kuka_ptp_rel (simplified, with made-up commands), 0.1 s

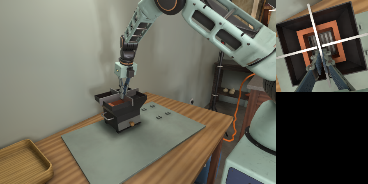R joints -25 49 -39 82 38 47 -19, 674 2 199, 25 -2 -97, -8 -100 0, 5. Torso joints 423. Camera 20 502 528, 68 -64 -36, -69 -73 -2

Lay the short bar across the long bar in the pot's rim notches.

PTP_REL {A1 0.10, A2 0.22, A3 0.03, A4 -0.26, A5 -0.03, A6 0.24, A7 0.11}
GRIP(17.3)
